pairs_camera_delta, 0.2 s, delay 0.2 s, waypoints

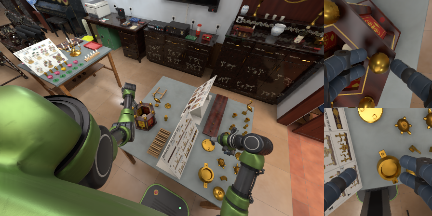R 315 212 685, 10 48 87, 84 43 -34, 53, tips 0 -36 145, 12 35 146, -12 34 146. L -240 -3 1052, 17 68 72, -81 -32 49, 29, tips 0 24 145, 12 -22 146, -12 -23 146. Base. Head 28 53. Camera 1820, 0 -60 -80

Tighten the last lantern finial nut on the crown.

R: position x=+0 y=+0 z=-1 grip=-1 index index_x=+0 index_y=+0 index_z=+0 middle middle_x=+0 middle_y=+0 middle_z=+0 | L: position x=-1 y=+0 z=-1 rotation rx=-0.6 ry=-37.1 rz=-48.4 grip=+2 thumb thumb_x=+0 thumb_y=+1 thumb_z=+0 index index_x=+0 index_y=-2 index_z=+1 middle middle_x=+0 middle_y=-1 middle_z=+0 | base forward=+0 left=+0 turn_left=+0.0
